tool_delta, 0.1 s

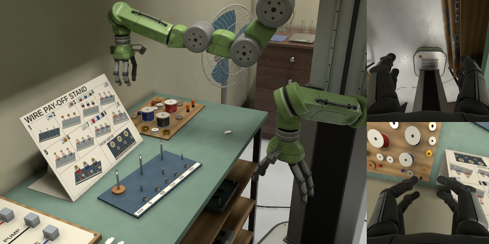R -238 525 1431, 0 100 0, -25 0 -97, 38, tips 19 -27 147, 18 27 146, -18 27 147, -18 -27 146. L 255 637 872, 0 100 0, -74 0 67, 126, tips 18 74 147, 18 -74 147, -18 -74 147, -18 74 147. Base. Camera 748, -1 45 89, 100 3 0

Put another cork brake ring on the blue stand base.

R495484532500499496501t500499500i500500500m500500500r500500500 L500500500500500500500 B500500500
